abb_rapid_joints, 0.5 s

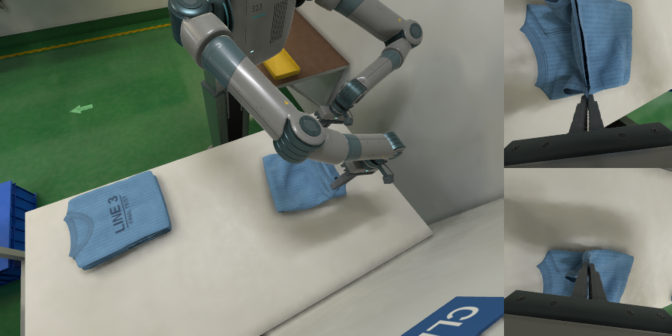R joints 79 2 -106 67 86 -89 92, 612 -18 117, -13 -29 -95, -39 -86 32, 4. L joints 66 40 -97 125 70 -66 62, 394 83 117, -14 -30 -94, -39 -86 33, 4. Torso joints 855. Base. Camera 664 -541 921, -35 34 -87, 64 76 5
T_ROB_R: MoveAbsJ [78.8,2.2,-105.8,67.5,85.6,-89.4,92.1], vmax, fine, tool0;
T_ROB_R: g_MoveTo 4.5;
T_ROB_L: MoveAbsJ [65.6,39.8,-97.3,125.2,70.1,-65.9,61.7], vmax, fine, tool0;
T_ROB_L: g_MoveTo 4.3;
Set_torso [855.3];
Set_base [0.0,0.0,0.0];

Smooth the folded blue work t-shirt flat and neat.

T_ROB_R: MoveAbsJ [85.5,13.7,-103.9,86.8,88.5,-91.2,98.8], vmax, fine, tool0;
T_ROB_R: g_MoveTo 0.0;
T_ROB_L: MoveAbsJ [71.3,30.4,-93.9,132.1,72.8,-75.0,76.9], vmax, fine, tool0;
T_ROB_L: g_MoveTo 0.0;
Set_torso [854.4];
Set_base [-0.1,0.1,0.0];
